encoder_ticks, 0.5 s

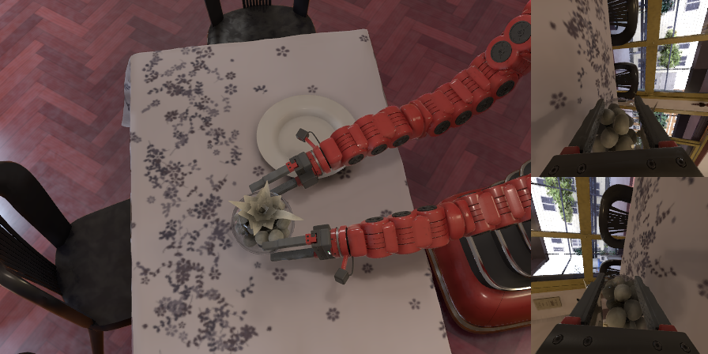R joints -10 14 -3 14 -10 -9 -82, 862 3 119, 94 18 -28, -28 -1 -96, 54. L joints 21 13 -12 15 19 -11 -127, 863 155 119, 95 -18 -26, 26 -1 96, 55. Torso joints 606. Camera 959 744 1435, -8 -51 -86, -98 20 -3
1930,2209,2015,2212,1931,1950,1118,54,2283,2193,1912,2219,2267,1928,603,55,606

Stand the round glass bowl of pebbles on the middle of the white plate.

1936,2208,2007,2215,1983,1950,1065,51,2277,2192,1907,2222,2289,1920,587,51,606
